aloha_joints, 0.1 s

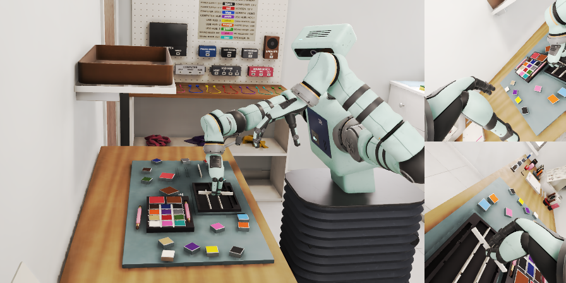R joints 90 7 -50 70 100 -102 21, 497 151 60, -3 -26 -97, 11 96 -26, 1, tips 13 32 104, 18 45 106, 4 44 106. L joints -1 96 60 117 135 -116 71, 401 401 300, 0 0 -100, -100 0 0, 81, tips 13 10 103, 18 -89 104, 3 -90 105. Torso joints 150. Base. Camera 712 1386 626, -15 -94 -31, -99 14 5
[-0.013, 1.674, 1.040, 2.041, 2.362, -2.029, 1.234, 1.00, 0.013, 0.010, 0.103, 0.018, -0.089, 0.104, 0.003, -0.090, 0.105, 1.575, 0.124, -0.879, 1.215, 1.744, -1.775, 0.358, 0.01, 0.013, 0.032, 0.104, 0.018, 0.045, 0.106, 0.004, 0.044, 0.106, 0.150, 0.000, 0.000, 0.000]

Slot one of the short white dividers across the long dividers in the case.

[-0.013, 1.675, 1.040, 2.042, 2.363, -2.028, 1.235, 1.00, 0.013, 0.010, 0.103, 0.018, -0.089, 0.104, 0.003, -0.090, 0.105, 1.599, 0.052, -0.865, 1.095, 1.748, -1.760, 0.213, 0.00, 0.013, 0.034, 0.104, 0.018, 0.044, 0.105, 0.004, 0.043, 0.105, 0.150, 0.000, 0.000, 0.000]
